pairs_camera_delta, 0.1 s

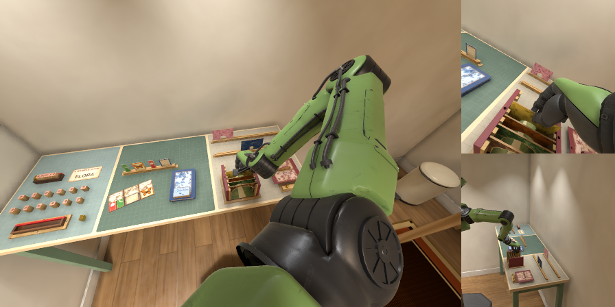R 39 70 704, -13 61 78, -18 -79 59, 0, tips 15 41 124, 24 53 126, 6 54 125, -10 43 56. Base. Head -43 49. Camera 698, 0 -66 -76

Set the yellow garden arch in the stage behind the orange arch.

position x=-1 y=+15 z=+17 rotation rx=+0.4 ry=-0.2 rz=+0.3 thumb thumb_x=+2 thumb_y=+17 thumb_z=-7 index index_x=-2 index_y=-9 index_z=-4 middle middle_x=-1 middle_y=-7 middle_z=-4 ring ring_x=+0 ring_y=+0 ring_z=+0 | base forward=+0 left=+0 turn_left=+0.0
